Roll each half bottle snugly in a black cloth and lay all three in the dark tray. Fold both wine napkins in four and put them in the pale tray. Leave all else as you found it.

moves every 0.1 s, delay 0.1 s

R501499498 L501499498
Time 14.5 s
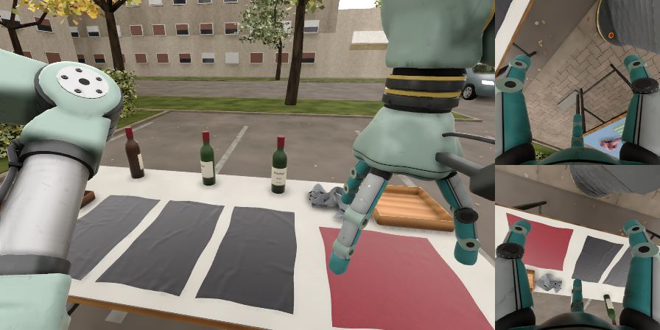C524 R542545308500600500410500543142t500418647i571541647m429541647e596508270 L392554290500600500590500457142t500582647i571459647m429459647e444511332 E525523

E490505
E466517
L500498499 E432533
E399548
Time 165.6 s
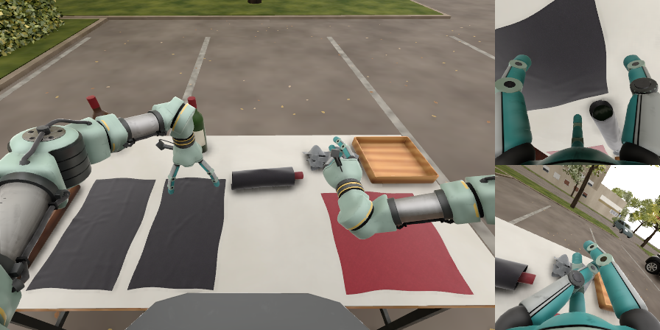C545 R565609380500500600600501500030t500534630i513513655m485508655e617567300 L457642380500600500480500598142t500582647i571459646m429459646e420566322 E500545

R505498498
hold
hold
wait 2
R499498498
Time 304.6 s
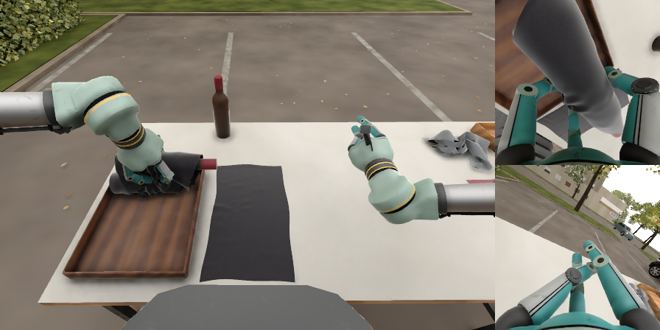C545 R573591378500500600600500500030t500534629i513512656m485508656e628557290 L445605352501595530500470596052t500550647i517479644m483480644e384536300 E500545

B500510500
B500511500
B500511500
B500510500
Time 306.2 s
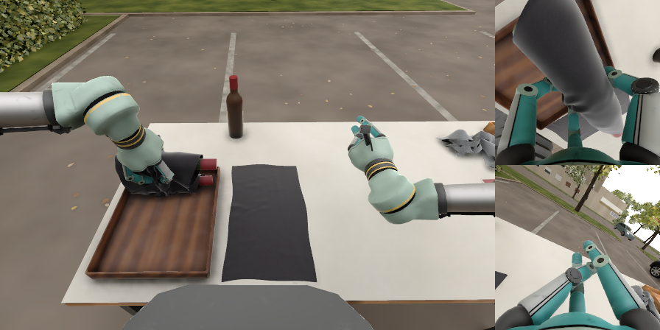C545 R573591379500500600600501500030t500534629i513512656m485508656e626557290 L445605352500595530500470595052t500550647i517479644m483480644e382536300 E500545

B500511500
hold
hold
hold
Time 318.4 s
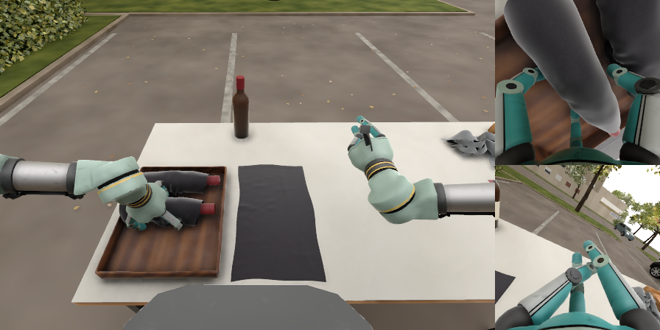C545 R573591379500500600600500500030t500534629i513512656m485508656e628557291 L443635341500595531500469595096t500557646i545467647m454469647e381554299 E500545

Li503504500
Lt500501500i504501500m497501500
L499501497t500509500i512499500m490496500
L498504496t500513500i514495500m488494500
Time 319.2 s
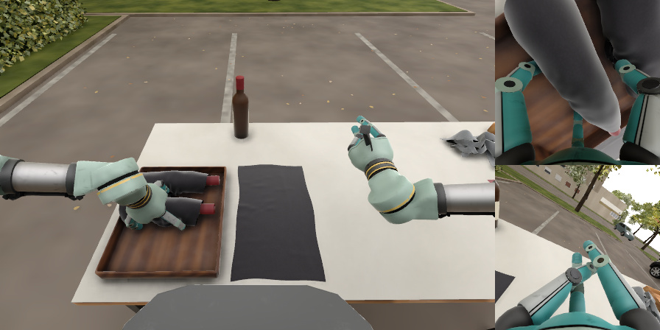C545 R573591379500500600600501500030t500534629i513512656m485508656e627557291 L442635341500595531500469595119t500570647i560468647m443469647e380555299 E500545

Li507494498m493494499
L499503497i505495499m493493499
Li503495499
Lm495493498
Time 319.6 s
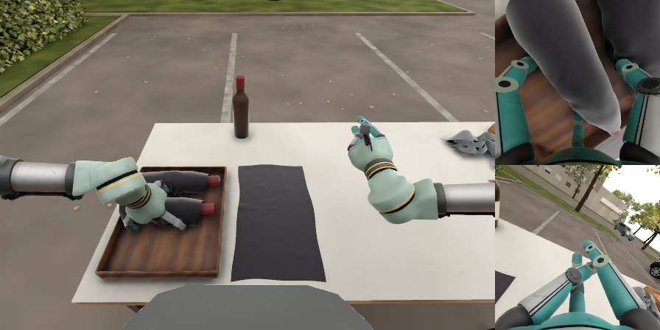C545 R573591379500500600600500500030t500534629i513512656m485508656e628557291 L442635340501595531500469595128t500571647i566464646m438466647e380555299 E500545

Li499497499
Li498497500
Li497498500m499496499
Li496498501m500496500
L499500497i495499501m501497500
L499496497m502497500
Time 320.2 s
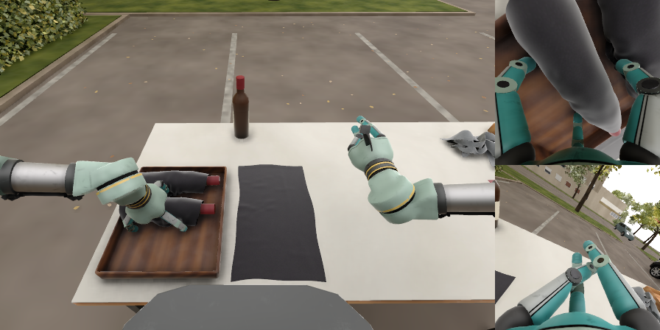C545 R573591379500500600600500500030t500534629i513512656m485508656e628557291 L442635340500595531500469595130t500571647i565463646m436463646e380555299 E500545

L500490497i494499501
L500483497i496501501m502501501
L501475497499501501500i499502501m502503501
L501470496496501501500i501503500m502504501
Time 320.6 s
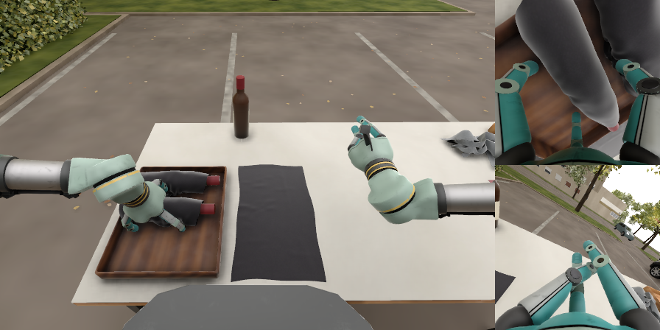C545 R573591379500500600600500500030t500534629i513512656m485508656e628557291 L442631339500595530501470595126t500571647i559463647m438462646e380552298 E500545

L502467495493500500500
L503467493491500500500i500502500
L505472491491500500500t500491500i492505500m508505500
L506478489491500500500t500489500i490506500m510506500
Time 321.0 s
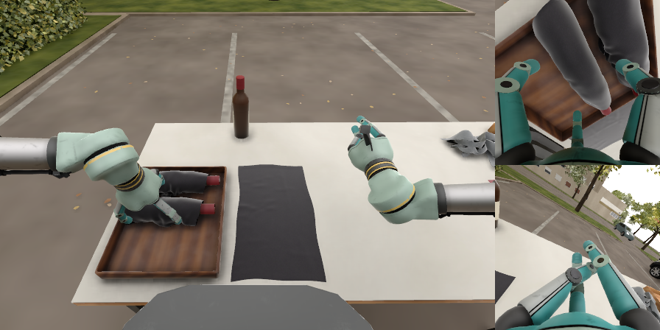C545 R573591379500500600600500500030t500534629i513512656m485508656e628557291 L443619337500598521501479598121t500569647i559466647m441466647e380545298 E500545

L508484486492500500500t500490500i490506500m510506500
L510487484493500500500t500494500i491505500m510506500e509489507
L514489480494500500500t500496500i496502500m504503500
L516490477494500500500t500495500i496502500m504502500
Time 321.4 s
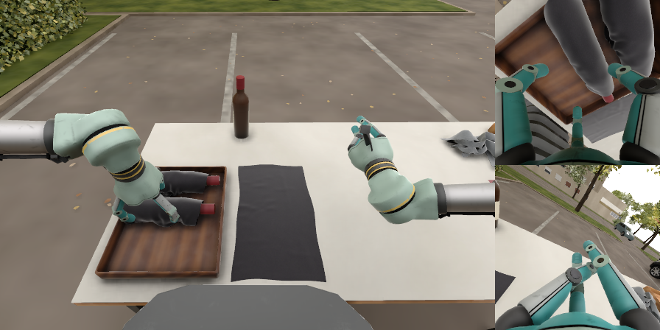C545 R573591379500500600600500500030t500534629i513512656m485508656e628557291 L447615331500599512501488599095t500558647i548473647m453473647e383540300 E500545

L519491475494500500500t500502500
L521493473493500500500t500499500i491505499m509505499
L521495473494500500500t500498500i499501500m501501500
L519497474495500500500t500497500i498501500m502501500
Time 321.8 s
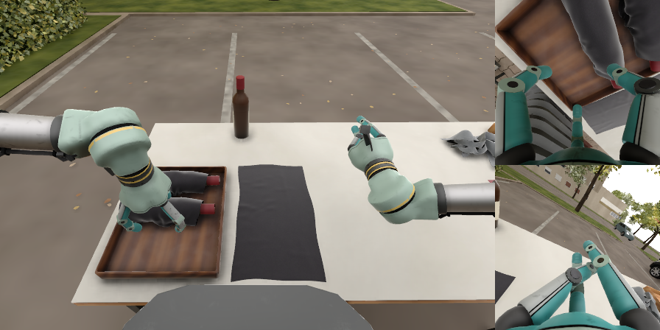C545 R573591379500500600600500500030t500534629i513512656m485508656e628557291 L454612322500600504501496600086t500556647i542476646m458475646e387539304 E500545

L515498478496500500500t500496500i503498500m497498500
L512498483497500500500m498499500
L508498489498500500500i502499500
hold
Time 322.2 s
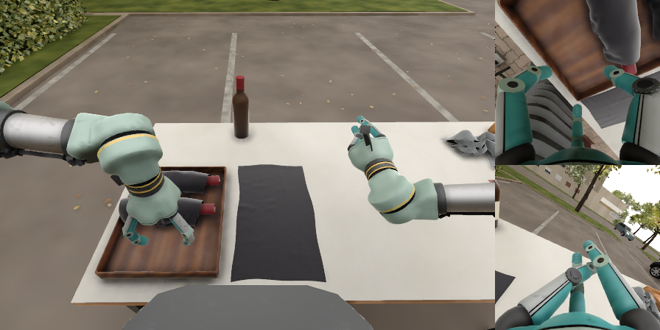C545 R573591379500500600600500500030t500534629i513512656m485508656e628557291 L459612316499600501501499600088t500552647i545474646m455474646e391539307 E500545

hold
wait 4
L499500499
hold
hold
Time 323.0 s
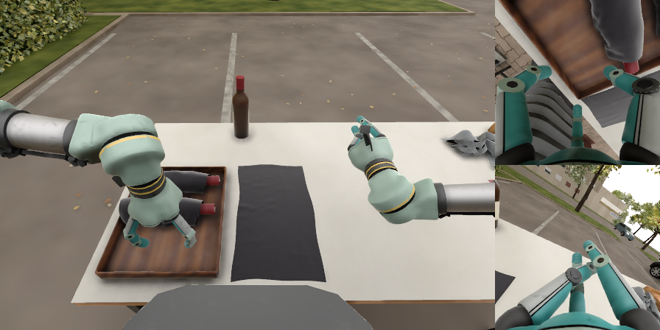C545 R573591379500500600600500500030t500534629i513512656m485508656e628557291 L459612315499600500501500600088t500552647i545474646m455474647e391540307 E500545

hold
Rt500498502i501501500m499501500
Rt500479515i512506501m488507501
Rt500448526i533516500m469518500
Rt500419522i549524494m455527495
Rt500410504i546523491m459525492
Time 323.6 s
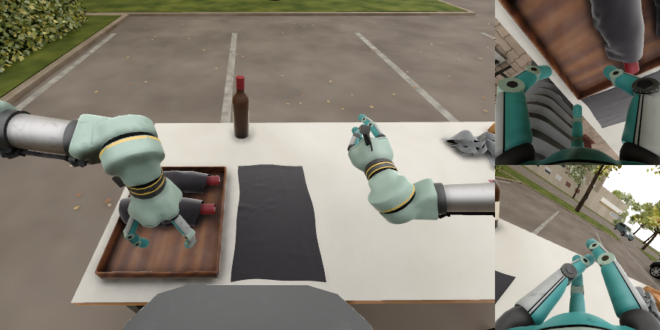C545 R573591379500500600600500500034t500500650i531521657m467518657e628557291 L459612315499600500501500600088t500552647i545474646m455474647e391540307 E500545

Ri532516490m469518490
Rm483510493
Rt500486495
Rt500493497
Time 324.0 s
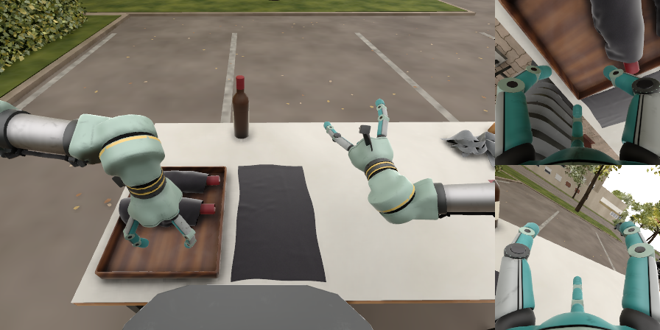C545 R573591379500500600600500500141t500424649i570540647m431540648e628557291 L459612315499600500501500600088t500552647i545474646m455474647e391540307 E500545

hold
R500501499t500498499e499503502 L500498499e500500500
R500506499e499508502 Le500501499
R499511499e499513502 Le500503498
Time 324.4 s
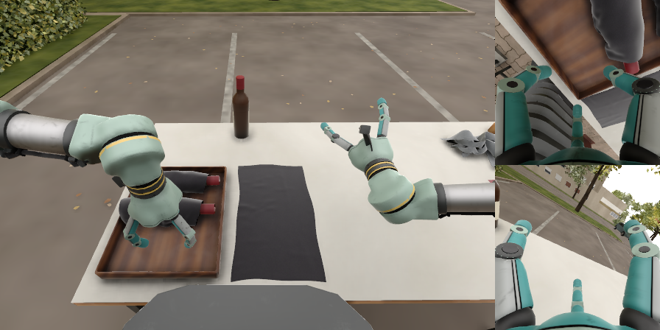C545 R573591379500500600600500500142t500418647i571541647m429541647e628557291 L459611315499600500501500600088t500552647i545474646m455474647e391539307 E500545

R499515499e499517502 Le499506497
R499517499e499519502 Le499507497
R500519499e499521501 Le499508496
R500520499e499522501 Le499508496
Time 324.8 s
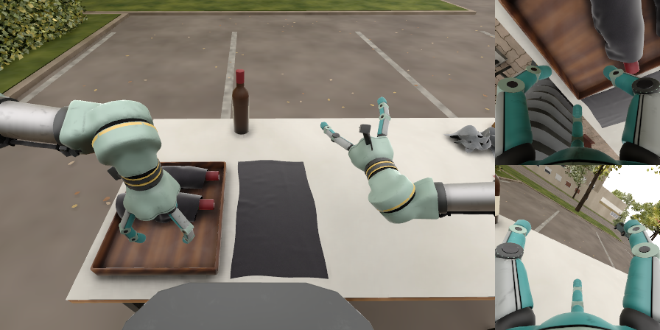C545 R573591379500500600600500500142t500418646i571541647m429541647e628557291 L459605315499600500501500600088t500552647i545474646m455474647e391535306 E500545

R500519498e499521501 Le499509496
R499516498e499519501 Le499508497
R499513499e499515502 L500499499e500507498
R500509499e499511501
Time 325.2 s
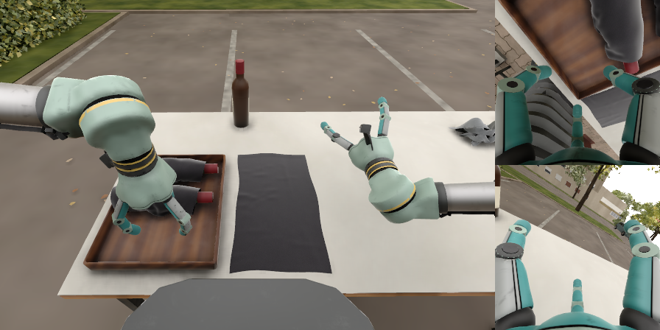C545 R573590379500500600600500500142t500418646i571541647m429541647e628557291 L459597315499600500501500600088t500552647i545474646m455474647e391530305 E500545

R500504499
hold
R499499499
L499500499
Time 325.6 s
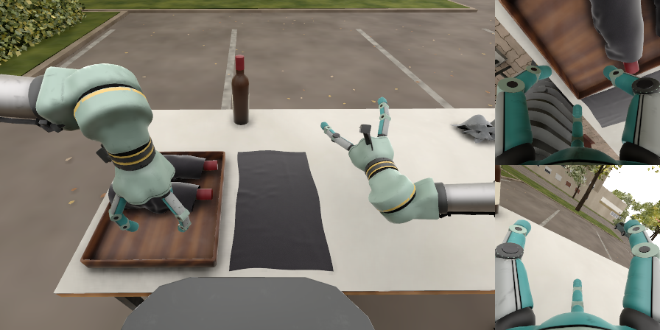C545 R573591379500500600600500500142t500418646i571541647m429541647e628557291 L459596315499600500501500600088t500552647i545474646m455474647e391529305 E500545

hold
hold
R495499500t500504500i497498500m503498500
R489500501500499500500t500506500i496498500m504498500
R481500504i496498500
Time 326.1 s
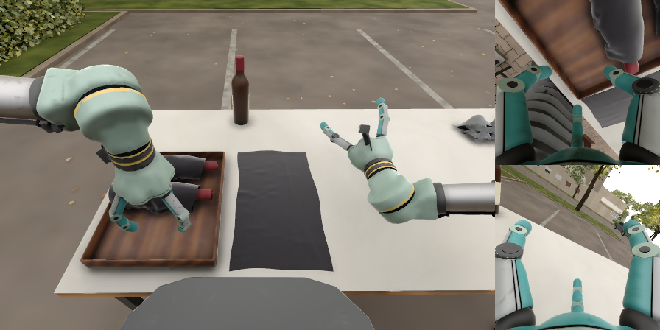C545 R572591379500500600600501500141t500421647i568539647m432539647e627557292 L459596315499600500501500600088t500552647i545474646m455474647e391529304 E500545

R476501506499498500500t500504500i496498500m503498500
R469501509499497500500t500502501i495497501m504498501
R464502511499497500500t500511503i485491504m515491504
R461502513499497500500t500501501i497498501m503498501
